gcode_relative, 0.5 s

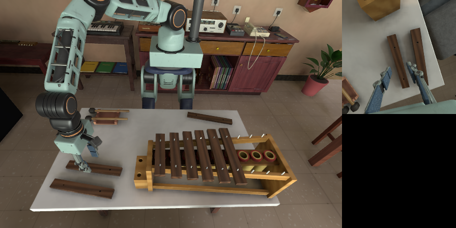R 565 -304 806, -1 0 -100, 99 -15 -1, 52. Base. Camera 882 -42 1376, -71 6 -71, 3 100 5

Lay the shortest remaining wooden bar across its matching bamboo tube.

G91 G1 X0.0 Y-0.2 Z-5.5
